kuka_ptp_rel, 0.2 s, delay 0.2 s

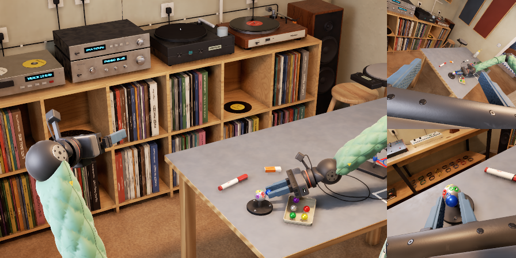R joints 57 96 -99 120 -100 -18 -10, 584 -521 65, 83 44 -33, 47 -88 0, 27. L joints 58 23 -21 92 -73 79 -20, 843 74 511, -1 -98 -20, -96 -5 29, 110. Torso joints 696. Camera 107 1154 1185, 37 -81 -45, -91 -41 -1

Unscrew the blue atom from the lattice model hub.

R: PTP_REL {A1 -0.35, A2 -0.03, A3 0.31, A4 -0.21, A5 -1.71, A6 -0.12, A7 -18.82}
R: GRIP(14.0)
L: PTP_REL {A1 0.01, A2 -0.01, A3 -0.01, A4 -0.05, A5 -0.01, A6 0.01, A7 -0.02}
